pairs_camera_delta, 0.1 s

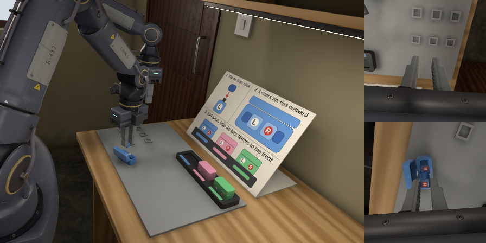R -173 63 868, -15 89 44, 62 -26 74, 15. L -126 -83 974, -12 90 41, -48 -42 77, 20. Base. Camera 531, 13 -89 -43

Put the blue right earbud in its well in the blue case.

R: position x=-1 y=+0 z=+0 rotation rx=-0.6 ry=+0.2 rz=-0.7 grip=-6 | L: position x=+0 y=+0 z=+1 rotation rx=+0.7 ry=-0.4 rz=+0.4 | base forward=+0 left=+0 turn_left=+0.0
